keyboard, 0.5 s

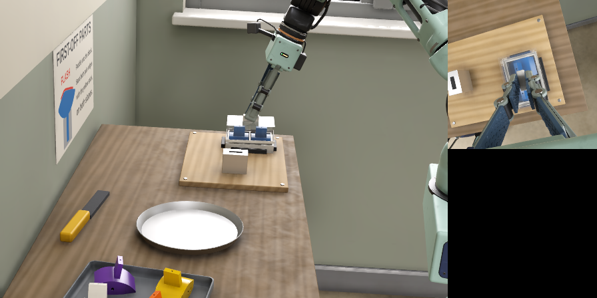R 93 510 1592, -37 93 0, 3 2 100, 13. Base. Camera 1427, 2 36 93, 100 -5 0

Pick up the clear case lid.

> a1 f4 w1 i1 j1 x13
